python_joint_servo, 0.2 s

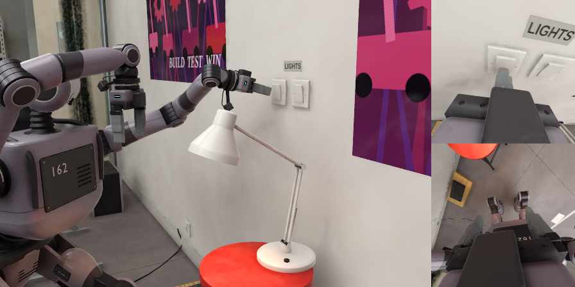R joints 144 2 -102 73 -36 98 -111, 341 18 969, 0 0 -100, 0 -100 0, 94. L joints 112 45 -78 78 -150 89 -121, 615 444 1059, 72 64 -28, 67 -74 0, 0. Torso joints 102. Camera 935 -904 1151, -35 92 -19, 94 35 -2
right.servo_j([2.511, 0.037, -1.780, 1.277, -0.630, 1.714, -1.935])
right.gripper.move(0.094)
left.servo_j([1.959, 0.779, -1.367, 1.354, -2.616, 1.554, -2.115])
left.gripper.move(0.000)
torso.move(0.102)

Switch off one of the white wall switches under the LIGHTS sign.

left.servo_j([1.959, 0.780, -1.367, 1.355, -2.617, 1.551, -2.116])
